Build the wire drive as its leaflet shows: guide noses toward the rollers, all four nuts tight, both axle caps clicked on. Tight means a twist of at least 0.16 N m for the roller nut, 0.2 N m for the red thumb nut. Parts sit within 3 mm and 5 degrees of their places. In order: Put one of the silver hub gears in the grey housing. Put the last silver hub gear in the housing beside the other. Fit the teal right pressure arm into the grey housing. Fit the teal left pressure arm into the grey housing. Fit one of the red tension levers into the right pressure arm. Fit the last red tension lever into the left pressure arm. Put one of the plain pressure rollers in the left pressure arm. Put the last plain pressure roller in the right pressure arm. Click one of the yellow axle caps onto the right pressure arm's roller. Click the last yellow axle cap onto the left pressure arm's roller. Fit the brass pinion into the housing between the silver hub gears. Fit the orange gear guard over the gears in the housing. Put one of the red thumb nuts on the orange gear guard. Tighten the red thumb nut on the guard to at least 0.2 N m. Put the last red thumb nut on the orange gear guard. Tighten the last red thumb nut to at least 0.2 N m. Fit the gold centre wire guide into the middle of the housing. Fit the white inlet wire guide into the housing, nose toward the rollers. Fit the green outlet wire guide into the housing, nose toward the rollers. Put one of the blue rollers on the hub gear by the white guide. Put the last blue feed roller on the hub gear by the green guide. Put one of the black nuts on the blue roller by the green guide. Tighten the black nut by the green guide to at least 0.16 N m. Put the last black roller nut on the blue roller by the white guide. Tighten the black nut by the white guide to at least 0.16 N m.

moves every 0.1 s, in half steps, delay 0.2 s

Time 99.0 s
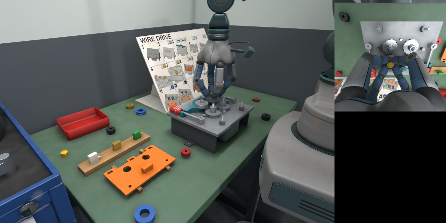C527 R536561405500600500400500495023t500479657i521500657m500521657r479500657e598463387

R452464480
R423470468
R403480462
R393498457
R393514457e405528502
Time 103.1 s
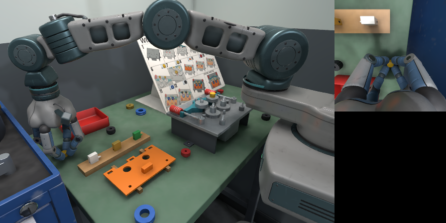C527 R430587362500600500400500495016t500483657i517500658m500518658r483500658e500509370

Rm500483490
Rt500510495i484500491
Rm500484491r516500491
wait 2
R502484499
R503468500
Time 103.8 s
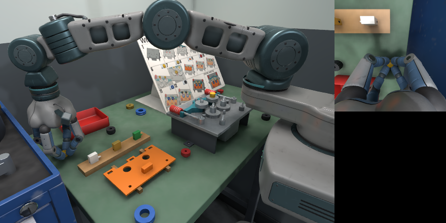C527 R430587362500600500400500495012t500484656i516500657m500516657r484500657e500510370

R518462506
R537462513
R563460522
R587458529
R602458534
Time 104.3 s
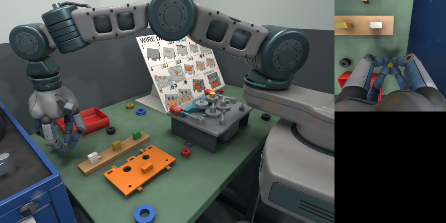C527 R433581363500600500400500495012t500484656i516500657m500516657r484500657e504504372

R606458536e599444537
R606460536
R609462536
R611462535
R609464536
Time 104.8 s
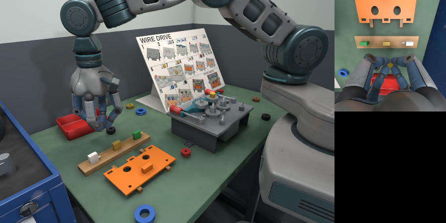C527 R458570371499600500400499496012t500484656i516500657m500516657r484500657e528489381

R609466536
R609468536
R612472537
R613478538
R613484538
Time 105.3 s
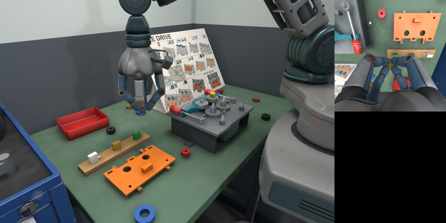C527 R489560381499600500400499495012t500484656i516500657m500516657r484500657e561472386

R612490539e601474502
R607496538
R598498533
R573500525
R545500517
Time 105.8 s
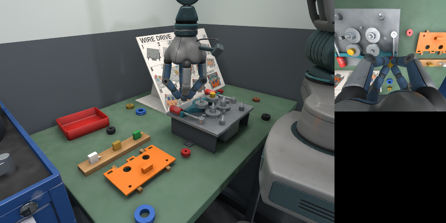C527 R518557391499600500400499495012t500484656i516500657m500516657r484500657e587465387

R522500508
hold
hold
hold
R501500502
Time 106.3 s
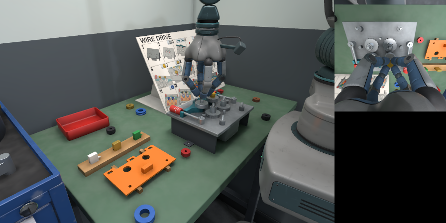C527 R526557394500600500400500495012t500484656i516500657m500516657r484500657e592463386

hold
hold
hold
R500504500
R501508502
R501510502
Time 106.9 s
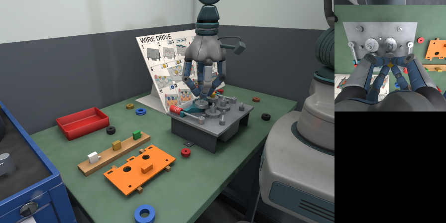C527 R526557394500600500400500495012t500484656i516500657m500516657r484500657e592463386

R501510502
R500510500
R500510500
R500510500
R500510500
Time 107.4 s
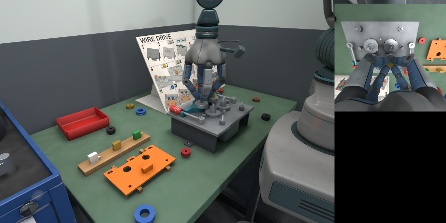C527 R527560394500600500400500495012t500484656i516500657m500516657r484500657e591464386

hold
hold
Ri484499491r516499491
Ri484499491r516499491
Ri484499491r516499491
R500502500t500517490i474499483m500474483r526499483
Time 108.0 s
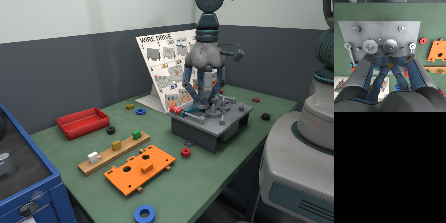C527 R527562394500600500400500495012t500484656i516500657m500516657r484500657e591464386

R500506500t500525484i463499472m500463472r537499472
R500508500t500525483i462499470m500462471r538499470
R500510500i463499471r537499471
R500514500i463499471r537499471
R500516500i463499471r537499471
R500516500
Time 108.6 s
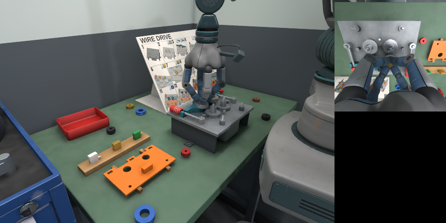C527 R527562394500600500400500496010t500486655i515500656m500515656r485500656e590464386

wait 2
R500508500t500520488i469500478m500468478r531500478
R500502500t500517491i474500483m500473483r527500483
R500498500t500514493i477500486m500477486r523500486
R500494500t500512494i480500488m500480488r520500488
R500490500t500511494i482500489m500482489r519500489
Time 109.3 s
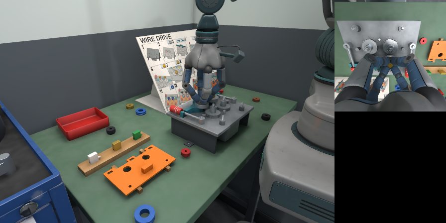C527 R527562394500600500400500495011t500485656i515500656m500515656r485500656e590464387

R500490500i483500490m500483490r517500490
Rt500510495i484500491m500484491r516500491
Ri485500492r515500492
Rt500509496m500485492
Ri486500492
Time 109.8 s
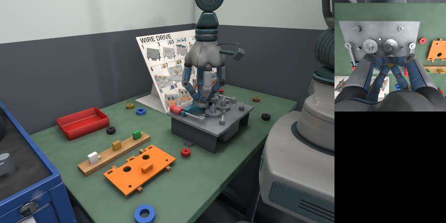C527 R526561394500600500400500495012t500485656i516500656m500516657r484500656e591464387

Ri486500493r514500493
R500500500t500509496m500486493
R500506500
R500508500
R500506500
R500504500t500504498i493500497m500493497r507500497
Rt500501500i499500500m500501500r499500500
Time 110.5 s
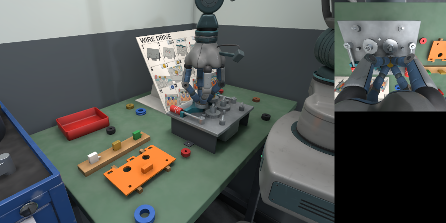C527 R526562394500600500400500495013t500484657i516500657m500516657r484500657e590464387

Rt500498500i502500500m500502500r498500500
Rt500497500i503500500m500503500r497500500
hold
Rm500502500r498500500
Rt500499500i501500500
R502498499
R500488500
R500478500t500499500i501500500m500501500r499500500
R500476500i502500500
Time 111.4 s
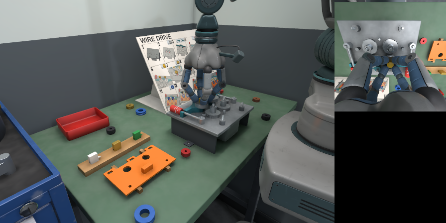C527 R526562394500600500400500495020t500481657i519500657m500520657r480500657e590464387

R500482500t500499500m500501500r499500500
R500490500
Rt500499501
hold
Rr499500500
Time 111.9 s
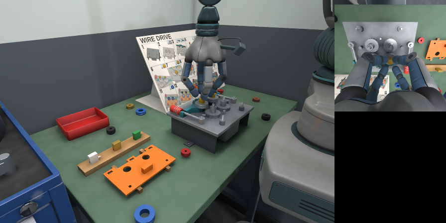C527 R527558394500600500400500495022t500480657i521500657m500521657r479500657e592463387

hold
Rt500496501i506500503m500504502r494500502
Rt500479505i526500507m500521506r479500506
Rt500454506i569500501m500547507r435500502
Rt500445501i589500484m500560500r414500487
Rt500450494i575500476m500554494r428500481
Rt500470493m500533493r459500482
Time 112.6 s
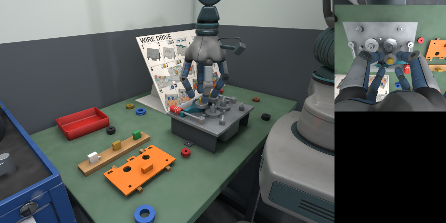C527 R527558394500600500400500495064t500457663i547500664m500540663r456500663e592463387

Rr481500488
Ri508500493r490500493
Rr492500494
R492500499t500512500m500489500r494500495
R479498500
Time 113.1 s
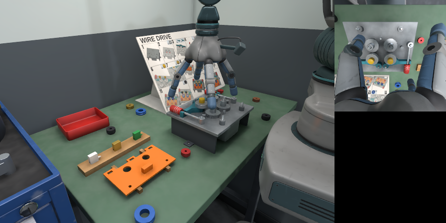C527 R527558394500600500400500495160t500407657i622500640m500593658r381500642e592463387

R456496498500502500500t500511500m500490500r498500498
R431494495500504500500t500511500m500491499
R411492494500504500500t500511500m500490499e426526508
R397494493500504500500t500511500m500490500
R393498494t500511500m500489500
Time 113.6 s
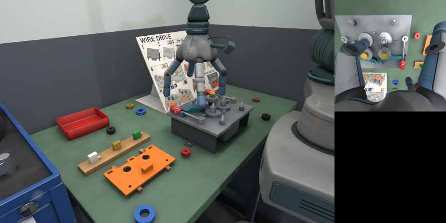C527 R518557394500600500400500497140t500421658i624500638m500580658r376500638e585465388

R389506492501504502500t500511500m500489500
R390514491501504502500t500511500m500489500
R394522489501504502500t500511500m500489500
R396528491500504503500t500512500m500489500
R393530491500504503500t500512500m500488500
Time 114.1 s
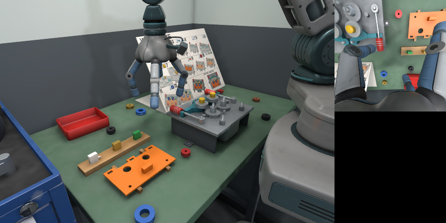C527 R491557392501600500400501500105t500440658i624500638m500564658r376500638e560473390

R401532500501504502500t500512500m500488500
R411534515501504502500t500513500m500488500e419554503
R430534541500504503500t500513500m500487500
R457532570500504503500t500513500m500487500
R479530590t500506500m500487500
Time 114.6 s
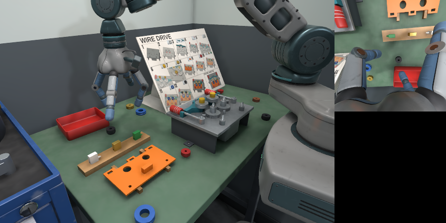C527 R463566392501600500400501504066t500461658i624500638m500546658r376500638e532488391

R497528602501502502500t500503499m500497499
R506526607501504502500t500506498i497500502m500492497r501500501
R508526609t500503499i499500500m500497499r500500499
R509524604t500505499i498500502m500491498r501500501
R509524594501502502500t500506497i496500503m500488496r506500505e498530544
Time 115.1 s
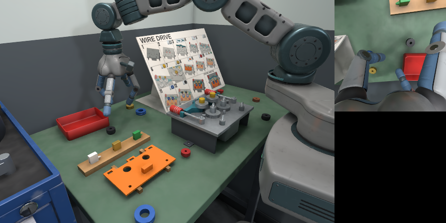C527 R459573414501600500400501507044t500471657i624500638m500534657r376500638e528493400

R506518576t500508497i494500505m500486495r507500506
R505512553t500495502i502500498m500503502r498500498
R500506528
R499504511t500493503i505500496
R500500503500502500500r498500498
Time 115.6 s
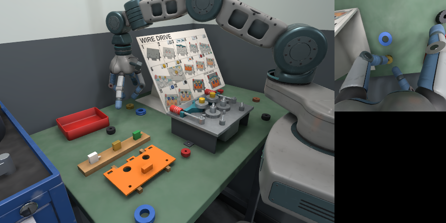C527 R461578436500600500400500508028t500475656i620500641m500522654r380500641e527500411

hold
hold
hold
R500514500
R500528500
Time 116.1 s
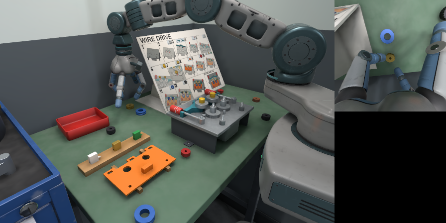C527 R461578437500600500400500509038t500471658i624500638m500528657r376500638e527500411

R501536502
R500534500
R502530499
R500524500t500505500m500496500
R500516500
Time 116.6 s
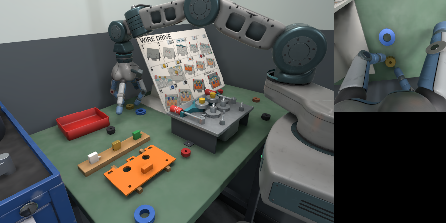C527 R461585437500600500400500509038t500471658i624500638m500529657r376500638e526502412

Rt500505500m500496500
Rt500505500m500496500
Rt500505500m500496500
Rt500505500m500496500
Rt500501499m500499499
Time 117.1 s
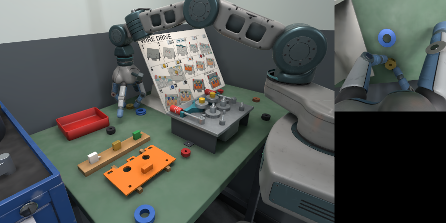C527 R461588437500600500400500509027t500478658i624500638m500524657r376500638e526503412

Rt500504498i498500502m500494497r502500502
Rt500507496i493500506m500489495r505500504
Rm500488495r507500506
R500494500t500507497i493500505r507500505
R500480500i493500505r507500505
R504464492i493500505r507500505
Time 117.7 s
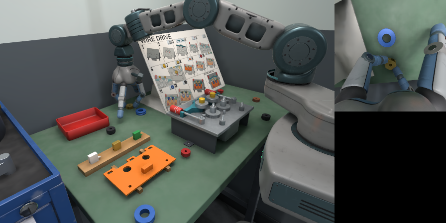C527 R461588437500600500400500509024t500480657i619500642m500522657r380500641e526503412

R509458474500504500500i493500505r507500505
R517456449500508500500i493500505r507500504e529466476
R525454424500512500500i493500504r507500504e540456464
R532450408500514500500i493500504r506500504e542450457
R534448398500516500500i493500504e548448452
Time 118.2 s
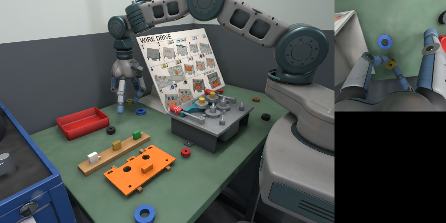C527 R464579430500600500401500513023t500480657i608500650m500522657r392500649e532495407

R543448401499518498500i492500504r504500503
R556446408499518498500r506500503
R573448425499520498500r507500503
R591454444499520498500
R605458466499520498500
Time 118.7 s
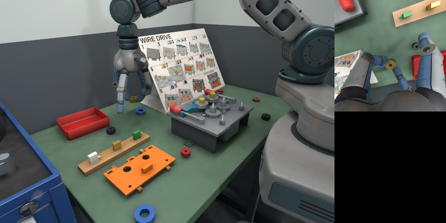C527 R473567408499600501403499526023t500480657i599500655m500522657r398500653e543484397

R612462481499522498500
R616464486497522497500
R617464487497520497500
R616464489499520498500
R616466489499522498500
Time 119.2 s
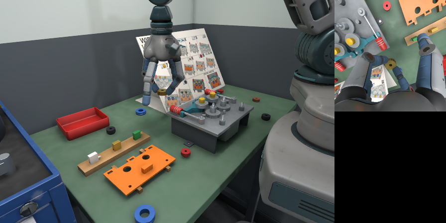C527 R503555398499600501411499545023t500480657i597500656m500522657r403500655e575468390

R616482486497522497500e607478475
R614504480497520497500
R602530475499518498500
R580556474499516498500
R557564478499512498500e525496495
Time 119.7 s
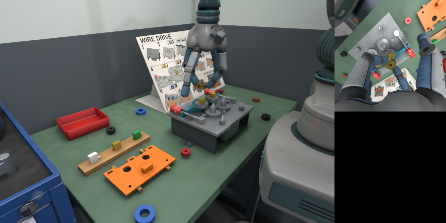C527 R532552393499600500421499561023t500480657i597500656m500522657r403500655e601462384

R536548483499508498500e508496506
R518528490e499496508
R507512496499502498500
hold
hold
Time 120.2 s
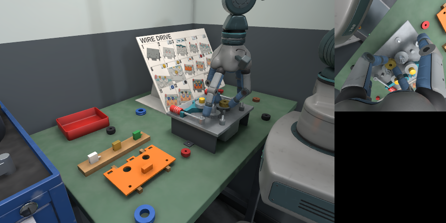C527 R543563389500600500426500567023t500480657i597500656m500522657r403500655e605461384

hold
hold
R498504501
R497510503
R498512501
R500512500
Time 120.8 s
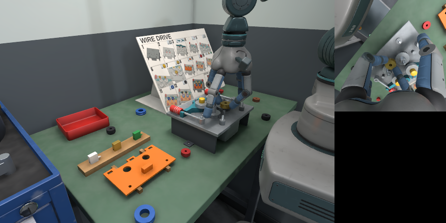C527 R543564389500600500426501568023t500480657i597500656m500522657r403500655e604461384

R501510502
R500510500
R500510500
R500512500
hold
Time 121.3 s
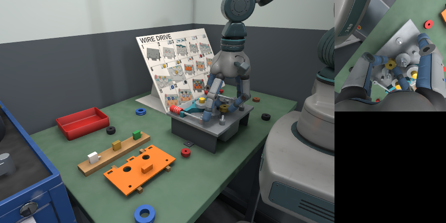C527 R543567389500600500426501568023t500480657i597500656m500522657r403500655e602461384

hold
R500500500
hold
hold
R500504500
